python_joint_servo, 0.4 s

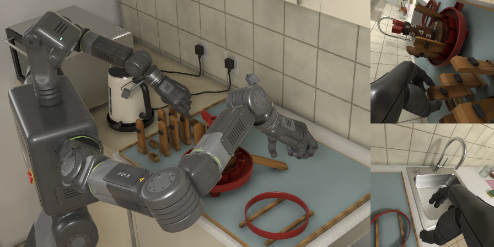R joints 139 68 -121 108 -97 70 -111, 480 -344 317, 11 23 -97, 91 -42 0, 59, tips 15 10 125, 23 84 125, 6 83 126, -10 40 66, -22 39 59. L joints 111 71 -122 124 75 -31 -25, 438 234 134, 48 13 -87, -27 96 0, 14, tips 15 -25 124, 15 -65 126, 6 -44 70, -10 -40 62, -21 -40 56. Torso joints 378. Base. Camera -188 -1380 1186, 31 79 -53, 91 -40 -7
right.servo_j([2.430, 1.195, -2.115, 1.888, -1.686, 1.226, -1.941])
right.gripper.move(0.059)
right.move_thumb(0.015, 0.010, 0.125)
right.move_index(0.023, 0.084, 0.125)
right.move_middle(0.006, 0.083, 0.126)
right.move_ring(-0.010, 0.040, 0.066)
right.move_little(-0.022, 0.039, 0.059)
left.servo_j([1.938, 1.245, -2.128, 2.163, 1.308, -0.547, -0.428])
left.gripper.move(0.014)
left.move_thumb(0.015, -0.025, 0.124)
left.move_index(0.015, -0.065, 0.126)
left.move_middle(0.006, -0.044, 0.070)
left.move_ring(-0.010, -0.040, 0.062)
left.move_little(-0.021, -0.040, 0.056)
torso.move(0.378)
base.move(0.000, 0.000, 0.000)

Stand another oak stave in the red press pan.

right.servo_j([2.429, 1.195, -2.115, 1.887, -1.686, 1.226, -1.942])
right.move_little(-0.021, 0.039, 0.059)
left.servo_j([2.054, 1.211, -2.023, 2.202, 1.364, -0.720, -0.279])
left.gripper.move(0.000)
left.move_thumb(0.016, -0.041, 0.121)
left.move_index(0.017, -0.050, 0.122)
left.move_middle(0.006, -0.044, 0.066)
left.move_ring(-0.010, -0.040, 0.058)
left.move_little(-0.021, -0.041, 0.053)
